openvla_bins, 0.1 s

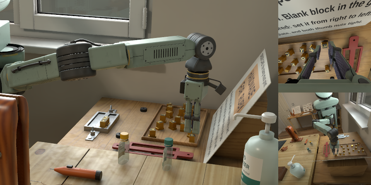R 165 100 1403, -4 95 31, -36 28 -89, 24. Base. Camera 585, 4 -95 -31

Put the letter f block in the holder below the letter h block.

128 129 128 128 122 126 51 128 128 128
